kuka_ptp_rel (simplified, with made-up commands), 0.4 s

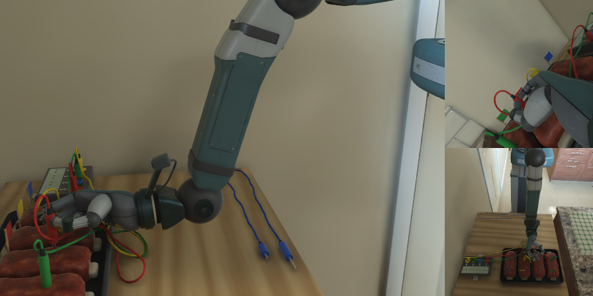R joints -7 85 77 -68 92, 768 121 105, 72 69 -4, 69 -72 -8, 0, tips 19 37 105, 18 57 107, 6 45 62. Torso joints 810. Base. Camera 583 795 444, -10 -94 -32, -99 11 0

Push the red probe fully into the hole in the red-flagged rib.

PTP_REL {A1 -0.01, A2 0.92, A3 -1.16, A4 2.81, A5 -1.68}
SET_thumb({thumb_x -1.2, thumb_y -0.2, thumb_z 0.2})
SET_index({index_x -0.1, index_y -0.2, index_z -1.1})
